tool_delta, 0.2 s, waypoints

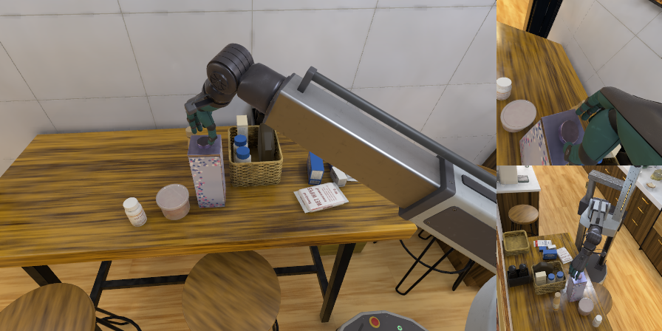R -116 394 528, 1 100 0, -66 0 75, 51, tips 15 15 122, 21 82 123, 4 80 123, -12 82 120, -28 83 106. Camera 1626, 0 69 72, 100 0 0

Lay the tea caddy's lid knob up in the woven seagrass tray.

R501500515500500500498t500501500i500501500m500499500r500498500l500498500
